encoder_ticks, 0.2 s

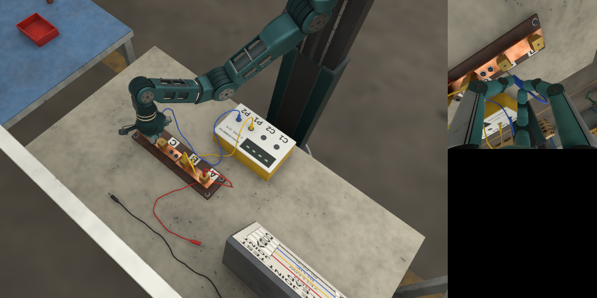R joints 23 47 72 16 -110 131, 529 -213 164, -35 -18 -92, -76 -51 40, 14, tips 0 -25 152, 9 5 150, -9 5 150. Torso joints 735. Base. Camera 876 351 1228, -36 -28 -89, -67 74 4
2315,2580,2862,2232,795,3533,14,0,-25,152,9,5,150,-9,5,150,735,0,0,2048

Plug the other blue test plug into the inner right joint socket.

2266,2590,2823,2140,793,3477,0,0,-25,153,-1,0,144,1,0,143,735,0,0,2048
